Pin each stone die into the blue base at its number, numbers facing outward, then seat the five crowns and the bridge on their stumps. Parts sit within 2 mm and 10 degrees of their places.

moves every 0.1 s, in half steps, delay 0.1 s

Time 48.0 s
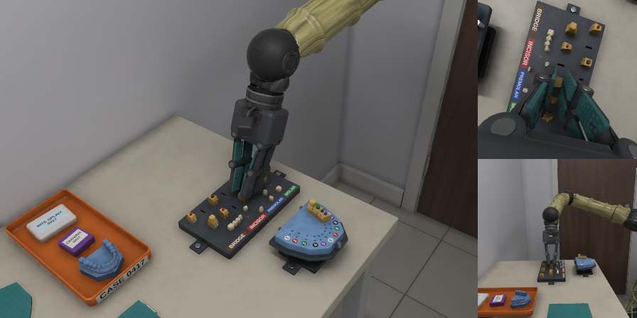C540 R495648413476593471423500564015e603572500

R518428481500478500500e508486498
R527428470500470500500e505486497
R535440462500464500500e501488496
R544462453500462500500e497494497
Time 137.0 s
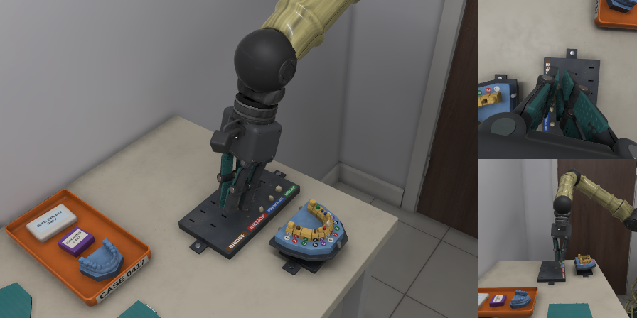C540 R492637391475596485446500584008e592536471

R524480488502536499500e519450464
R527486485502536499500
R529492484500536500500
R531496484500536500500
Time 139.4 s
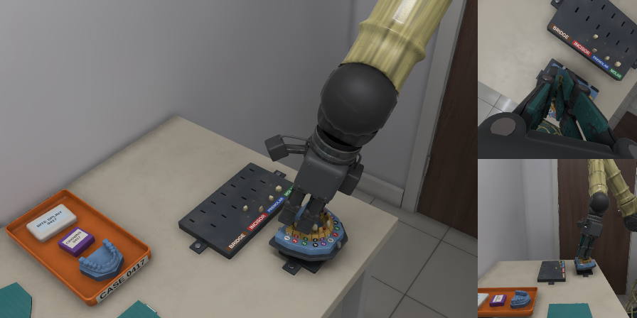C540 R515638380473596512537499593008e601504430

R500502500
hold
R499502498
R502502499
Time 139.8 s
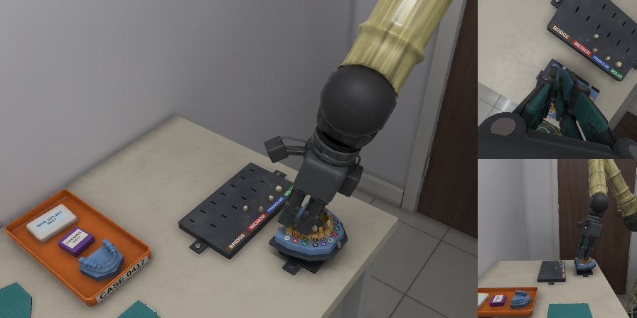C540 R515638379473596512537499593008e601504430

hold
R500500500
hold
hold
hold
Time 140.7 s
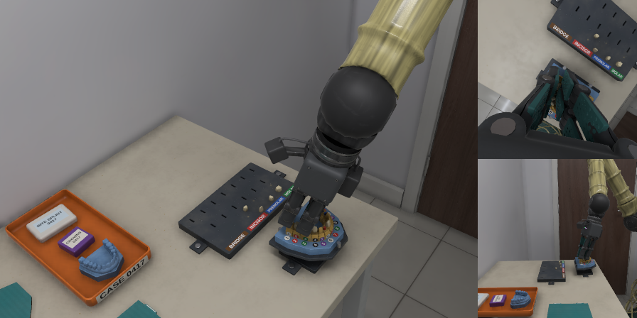C540 R515639380473596512537499593008e600504429

hold
hold
hold
R499502498500500500505
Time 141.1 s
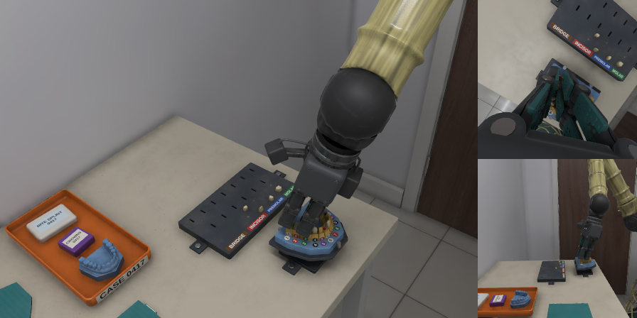C540 R515639380473596512537499593008e600504429

hold
hold
hold
R500490500501498502500
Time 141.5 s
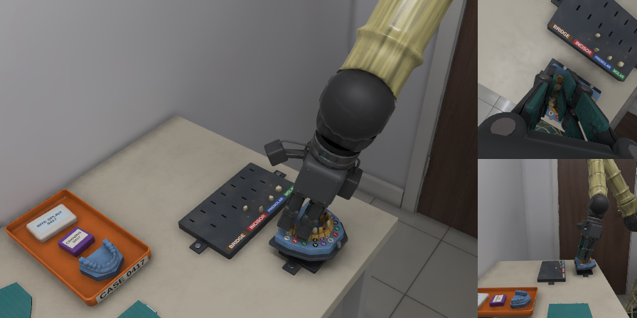C540 R515639379473596512537499593013e600504429

R501474502501496502500
R498470509499490502500
R492480519499478504500e517514558
R486492526498470507500
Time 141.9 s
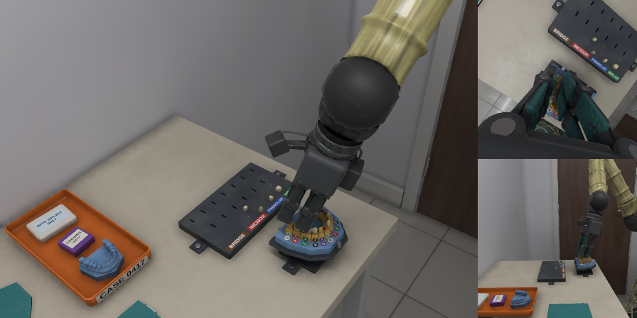C540 R514635381471595510531500595013e604504436

R485498531498466509500
R485498531498464509500
R485498531498464509500e516540585
R486498533496464509500
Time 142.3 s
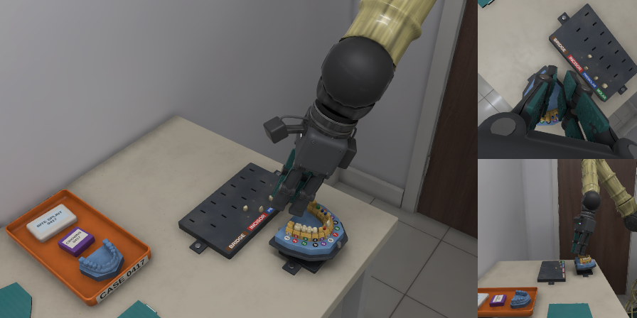C540 R511634387464593500505502600013e608511453

R488498532496464509500
R487498530498466509500
R487498530498466509500
R488500532498464509500e519570586
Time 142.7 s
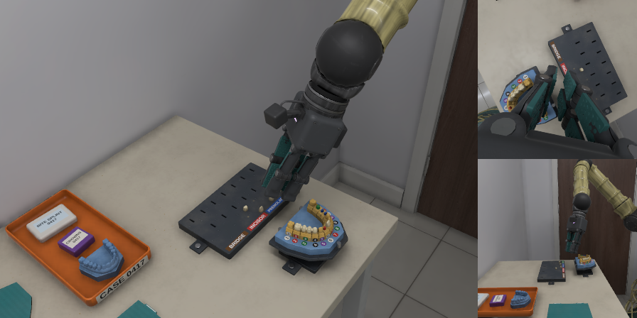C540 R508634394460591487478504597013e612523472

R488500532498464509500e519578586
R487504530498466509500
R491510527498466509500
R492518525498464509500
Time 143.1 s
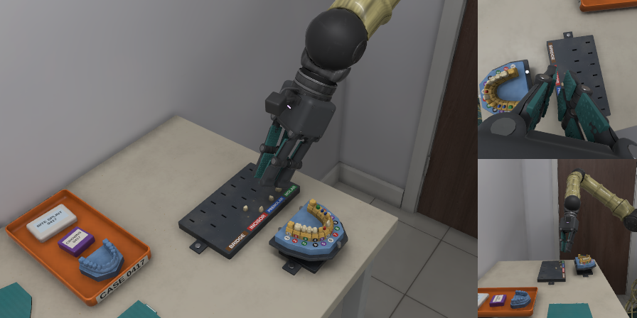C540 R506635401459588474453504588013e616540489

R493526522498464509500
R494534518498466509500
R496538516498466509500
R497538511498472507500
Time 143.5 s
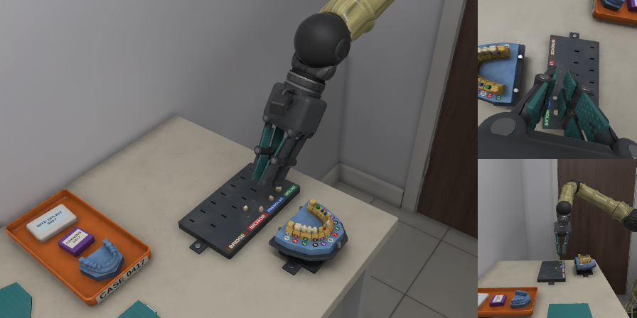C540 R504641406462585462431501572013e616557499

R500536506497482505500
R501524502499492502500e497526511
Re497514505
R499500498
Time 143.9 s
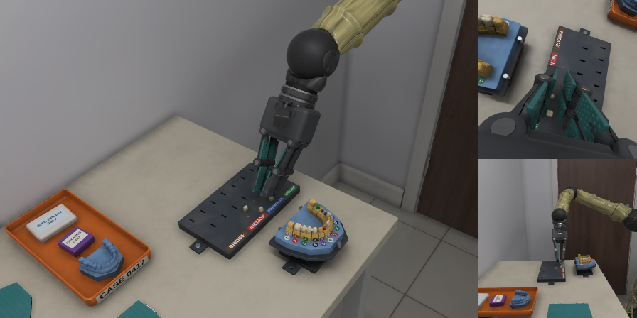C540 R504648408465583457423500563013e616564502

hold
hold
hold
R499508498
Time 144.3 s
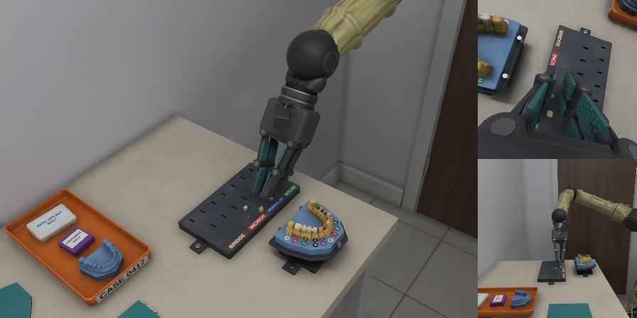C540 R504648408465583457423500564013e615564502

R501516496
R501518498
R502514499
hold
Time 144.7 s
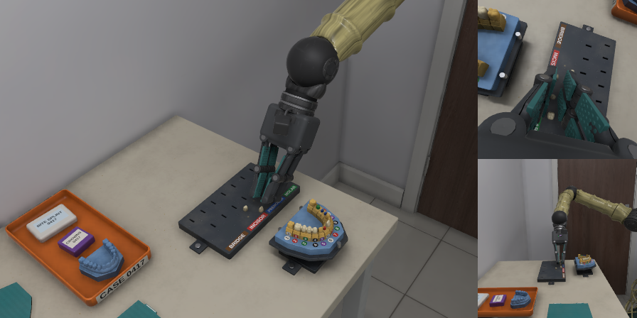C540 R504651407465583457423500564013e614564502

R499500498
hold
hold
R500500500500500500494
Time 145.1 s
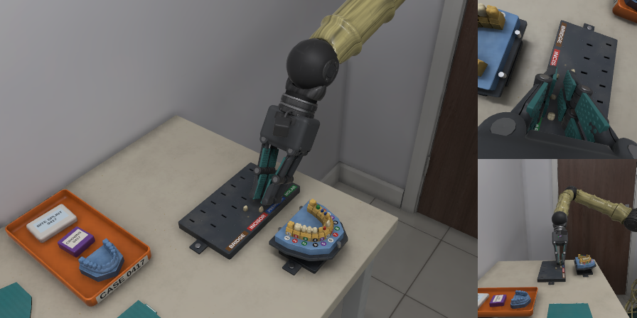C540 R504651407465583457423500564013e614564502

hold
hold
hold
R499500498500500500497
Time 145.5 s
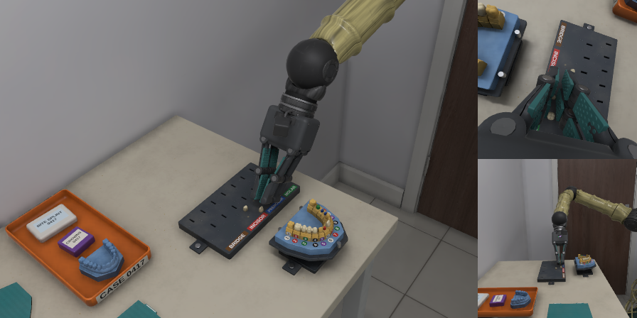C540 R504651407465583457423500564008e614564502

hold
hold
R501484498500498500500
R503468497500494500500
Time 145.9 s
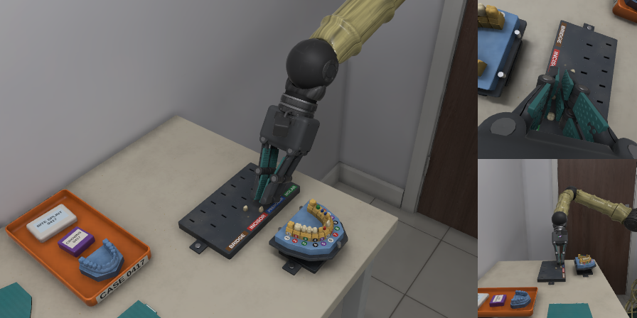C540 R504650407465583457422500563008e614564502

R507460494500484500500
R512460489500472500500
R515460486500466500500
R514458484500464500500
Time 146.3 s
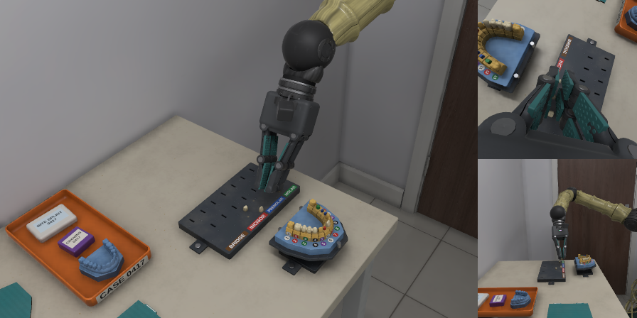C540 R506642405473583451412500548008e616566504

R516462481500462500500
R520472480500462500500
R520478480500464500500
R521484478500464500500
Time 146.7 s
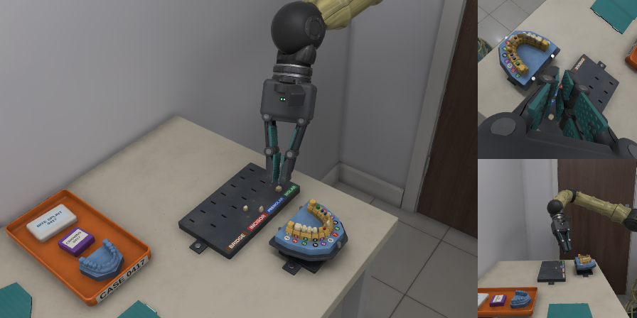C540 R510635402488583446402500522008e613568503

R522488475498462501500e478512495
R525492477498462499500e476512494
R525496479499464498500e475504490
R526498474500464500500
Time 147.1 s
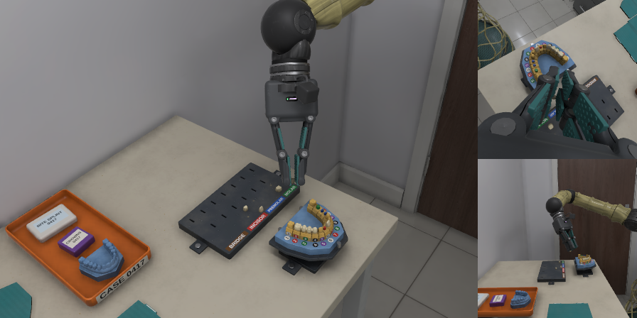C540 R515633397504583444400500494008e608569502

R526498473500462500500
R526498474500462500500
R525500477500464500500
R525500477500464500500
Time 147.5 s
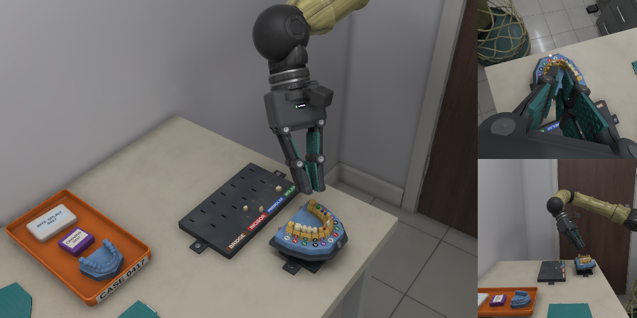C540 R521633391519583447406500466008e602568498

R525500477500464500500
R523502477499468498500
R516508483499478498500
R508516492500486500500
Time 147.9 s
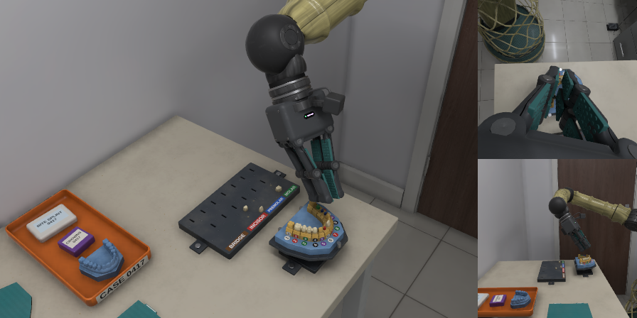C540 R526633387531582452416500445008e596567494

R503512497
hold
hold
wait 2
R503504497
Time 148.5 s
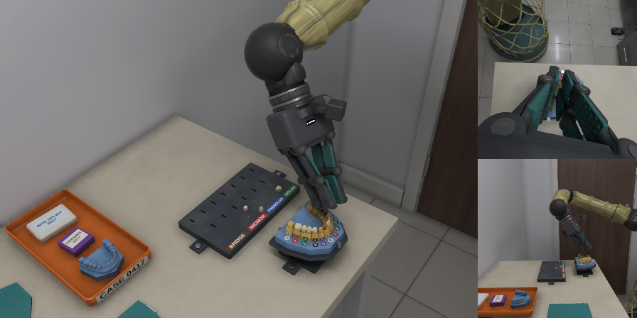C540 R526635387532582453418500443008e595568494

R505506495502502501500
R503508495
R501508498
R500506500
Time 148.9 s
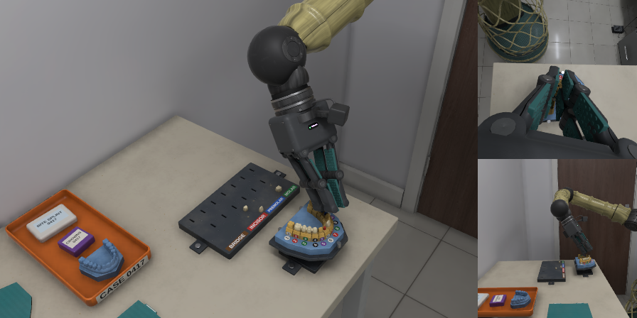C540 R527637386531583454417500444008e595567494

R500504500
hold
R499502498
hold
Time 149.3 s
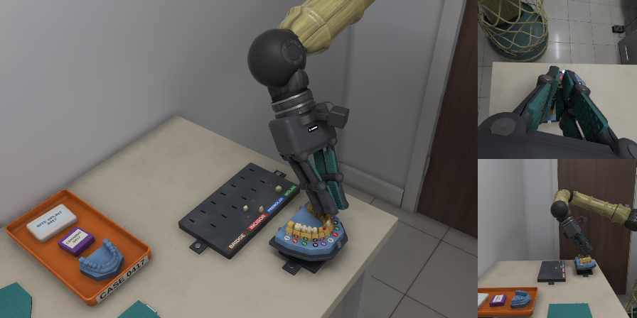C540 R527637386531583454417500444008e595568494

R500502500
hold
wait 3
R499502498
R499504498
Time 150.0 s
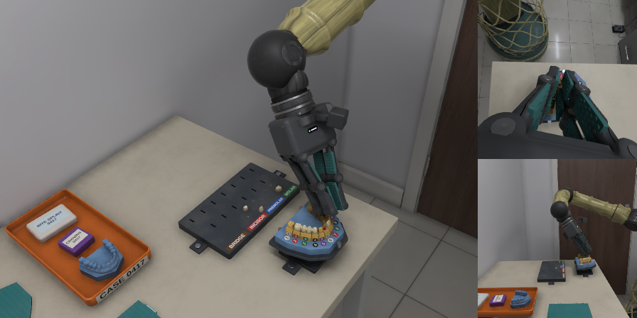C540 R527638386531583454417500444008e594568494

R500504500
R502502499
hold
hold
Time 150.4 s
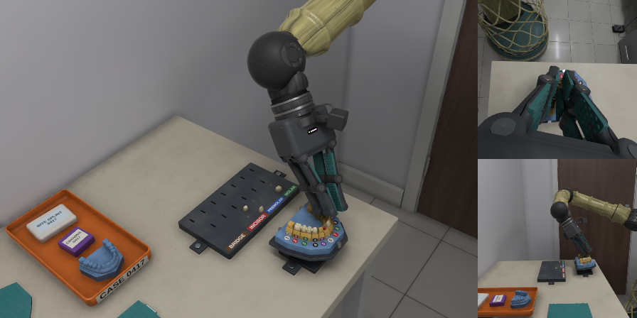C540 R527638386531583454417500444008e594568494

R499502498500500500506
hold
hold
R502498499
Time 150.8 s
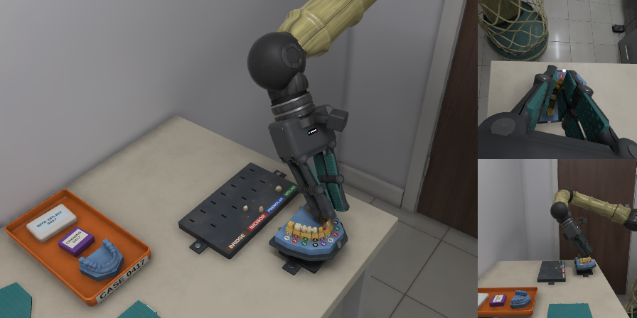C540 R527639386531583454417500444014e594568494

R502496499
R500484500
R494472502500496500500
R469474514499488498500e480500489
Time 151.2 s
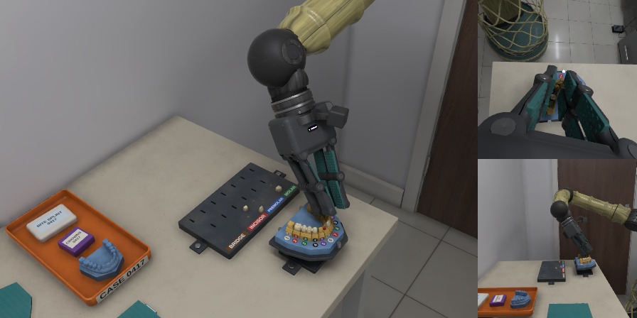C540 R526635387532583454418500443014e595567494

R441486528499480496500
R421498537497476497500
R417500538497472497500
R417506538497470497500
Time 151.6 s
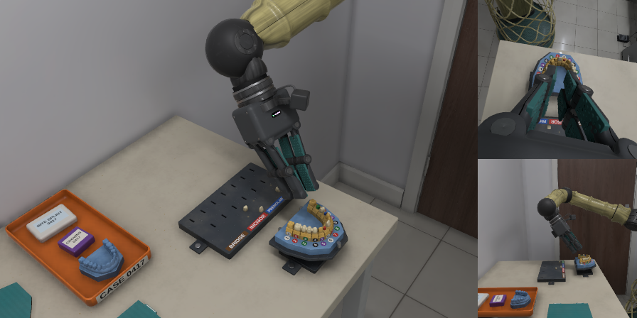C540 R511634394541581459429500429014e584568487

R419520538497472497500
R438544531498476499500
R458560521498478499500e454536473
R478556510500486500500
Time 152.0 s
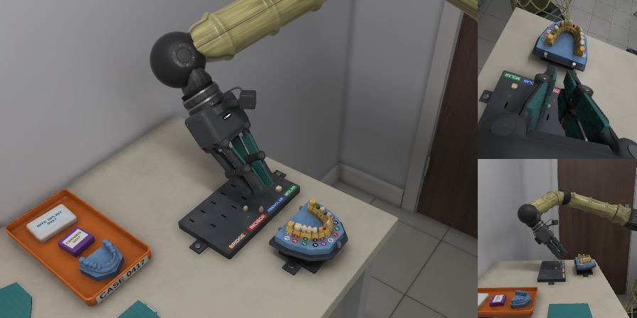C540 R497642402551579465444500417014e571574478

R488542503500494500500
R498520501
hold
hold
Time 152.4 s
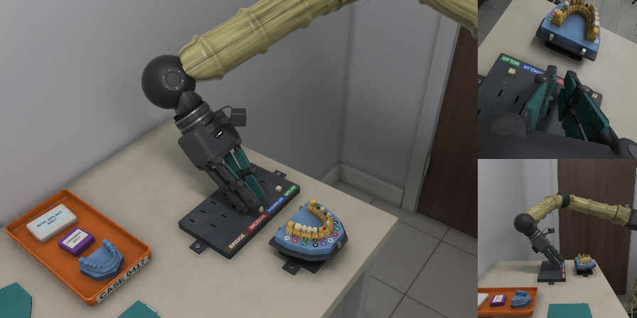C540 R496647402552579466446500416014e569576477

hold
hold
R500504500500504500500
R501508502500510500500
R503514503
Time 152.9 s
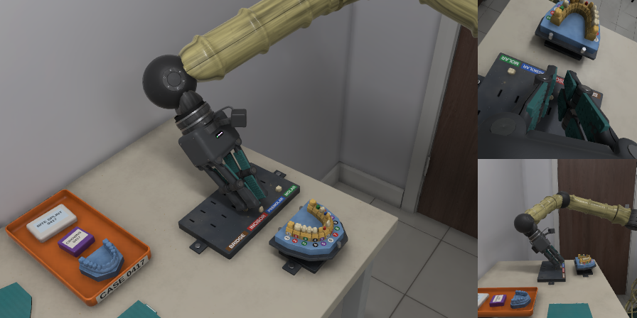C540 R496648402551579465443500418014e570577478

R502518499
R499514498
hold
hold
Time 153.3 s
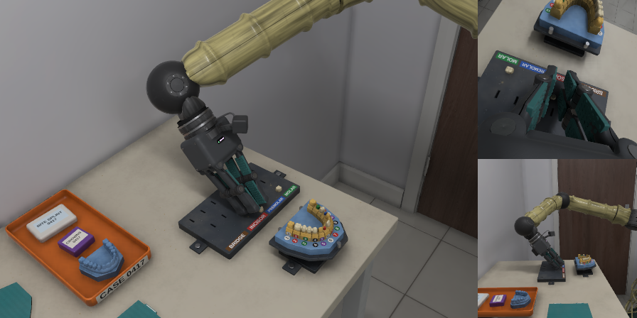C540 R496651403550579464442500418014e570578479

hold
R501500498500500500493
hold
hold
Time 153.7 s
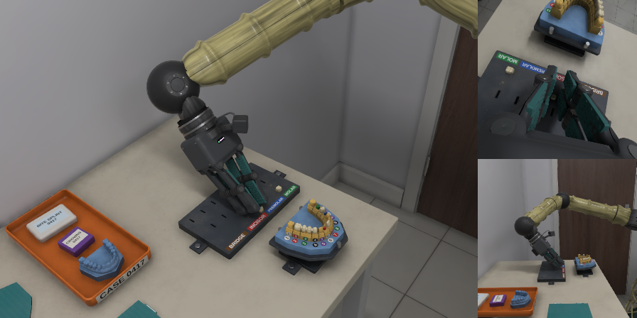C540 R496651403550579464442500418008e570578479

hold
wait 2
R502482499502502499500
R503464497
R514442490501510502500
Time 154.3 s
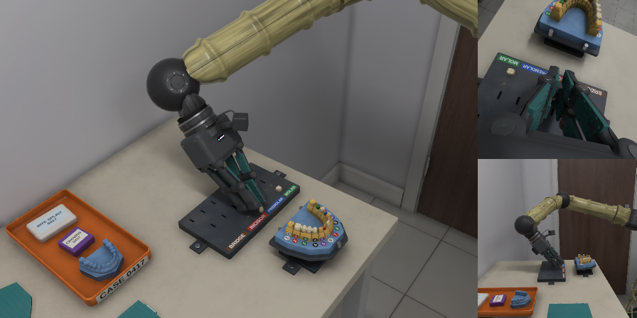C540 R496646402550579464441500419008e571576479

R526430483498518501500
R547432475498524501500e553478538
R567448464500530500500e564482545
R581470456500532500500e569488548
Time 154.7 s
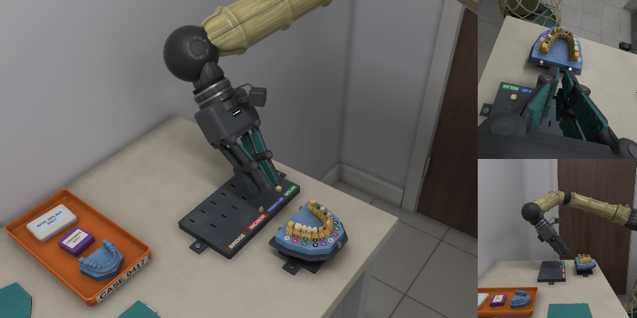C540 R506634397542579456428500430008e582570486

R587488452498532499500e566496547
R585498453498530499500e563500543
R576502459499526498500e555502537
R554510471500518500500
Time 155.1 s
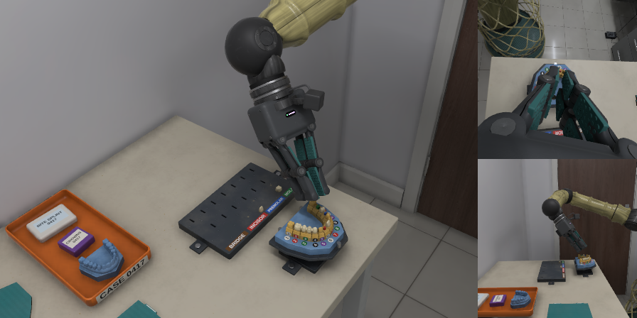C540 R524633387531579448415499448008e595569495

R528516482498510501500
R509514494
hold
hold
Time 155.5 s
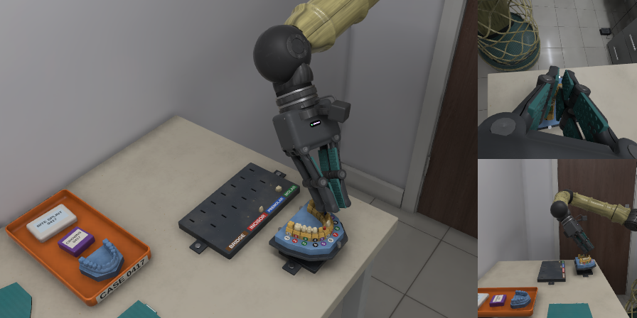C540 R527635385529579445412499452008e598571497

hold
R501502498502500499500
R499506498
R499506498
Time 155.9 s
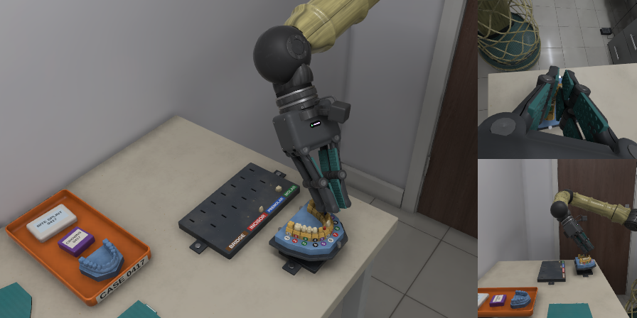C540 R528636385529579446412499452008e597570497

R499506498
R502506499
hold
R500502500
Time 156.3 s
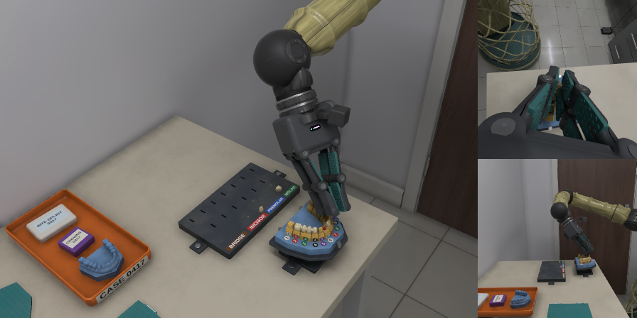C540 R528637385529579446412499452008e597571497

R499502498
R499502498
R500502500
hold
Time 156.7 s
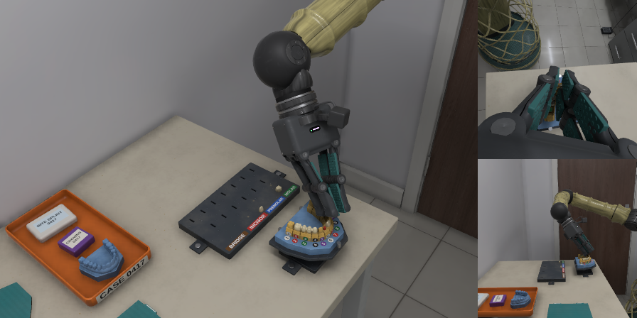C540 R527637385529579446412499452008e597571497

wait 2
R501500498
R501502498
R499504498
R500504500
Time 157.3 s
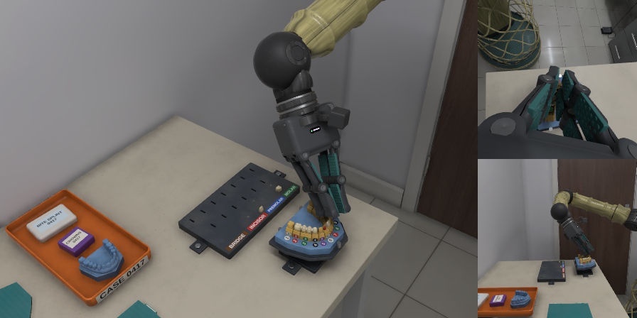C540 R528638385529579446412499452008e597571497

hold
hold
hold
R499500498500500500505
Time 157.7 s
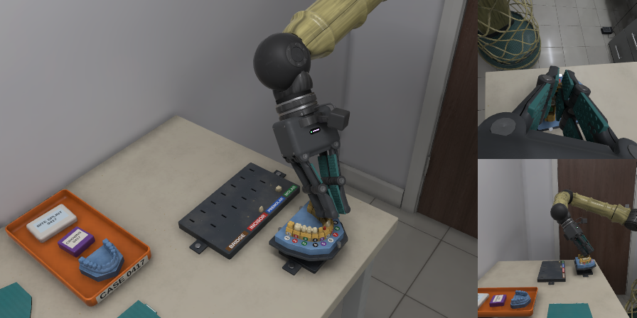C540 R528638385529579446412499452008e597571497

hold
hold
hold
R500490500500502500500
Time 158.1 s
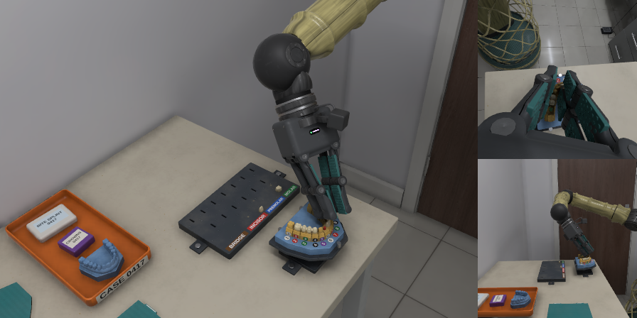C540 R527638385529579446412499452013e597571497

R498476501500504500500
R493472504500512500500
R480480511500522500500
R471492516498530501500
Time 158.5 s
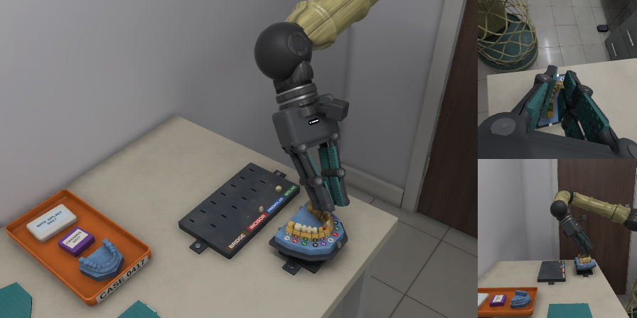C540 R525634386524579443408499460013e600570498

R466498519496536499500
R466498519498538499500
R466498519498536501500
R466500519498536501500
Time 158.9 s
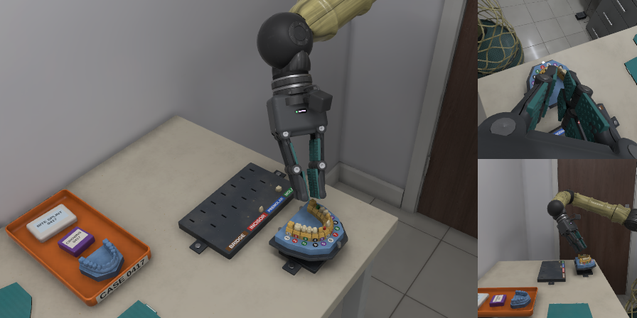C540 R518633390508578437401499487013e605571501

R464500522498538501500e527508516
R466500521498538501500
R466500521498538501500
R466502519498538501500
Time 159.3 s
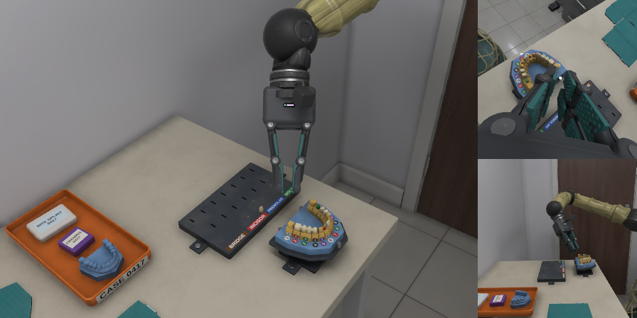C540 R510634395490577436401499515013e611571504

R470508518498536501500
R472516518498536501500
R475526515498538501500
R478534512498536501500
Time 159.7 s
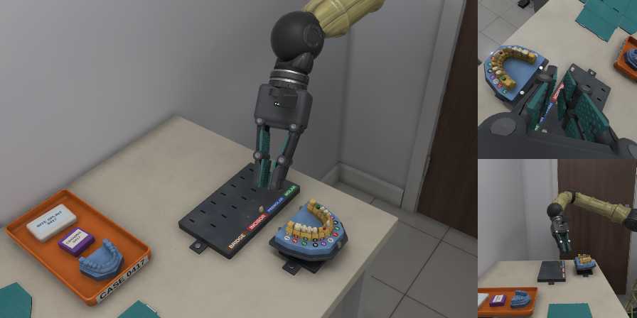C540 R503637399472575440409500542013e614569504

R480540511499534502500e505480495
R488540509498528501500e500480492
R493534506500520500500e496482491
R496524501e494488493
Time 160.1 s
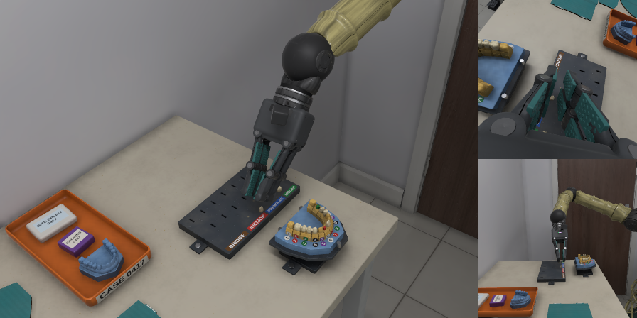C540 R500646402460575447420500560013e614565502

R500512500500504500500
R500502500
hold
hold
